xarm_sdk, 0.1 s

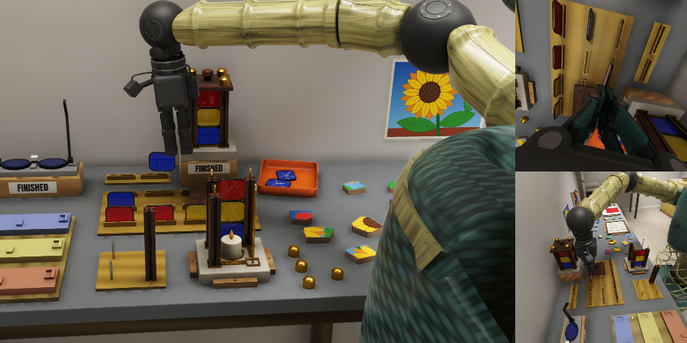R 810 294 919, -1 -10 -99, 99 -13 1, 3. Base. Camera -481 383 1426, 90 -17 -40, -17 -98 3
arm.set_servo_cartesian([810.2, 293.8, 918.6, 179.5, 5.9, 82.3])
arm.set_gripper_position(21)
base.move(0.0, 0.0, 0.0)

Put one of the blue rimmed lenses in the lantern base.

arm.set_servo_cartesian([772.5, 280.9, 956.3, 179.9, 6.2, 68.9])
arm.set_gripper_position(0)
base.move(0.1, 0.0, 0.0)
